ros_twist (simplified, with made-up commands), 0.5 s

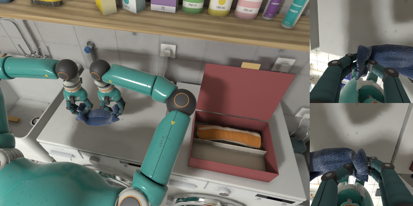R 428 -12 169, 2 -7 -100, 22 -97 7, 6, tips 0 -16 143, 12 8 146, -12 6 146. L 392 134 168, -2 7 -100, 23 -97 -7, 4, tips 0 11 144, 12 -8 146, -12 -11 146. Base. Camera -23 -312 835, 62 17 -76, 27 -96 0

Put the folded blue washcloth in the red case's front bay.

right_twist: {linear: {x: 0.000, y: 0.000, z: 0.000}, angular: {x: 0.00, y: 0.00, z: 0.00}}
right_gripper: {position: 0.000}
right_thumb: {thumb_x: 0.000, thumb_y: 0.000, thumb_z: 0.000}
right_index: {index_x: 0.000, index_y: 0.000, index_z: 0.000}
right_middle: {middle_x: 0.000, middle_y: 0.000, middle_z: 0.000}
left_twist: {linear: {x: 0.000, y: 0.000, z: 0.000}, angular: {x: 0.00, y: 0.00, z: 0.00}}
left_gripper: {position: 0.000}
left_thumb: {thumb_x: 0.000, thumb_y: 0.000, thumb_z: 0.000}
left_index: {index_x: 0.000, index_y: 0.000, index_z: 0.000}
left_middle: {middle_x: 0.000, middle_y: 0.000, middle_z: 0.000}
cmd_vel: {linear: {x: 0.016, y: -0.141}, angular: {z: -0.330}}
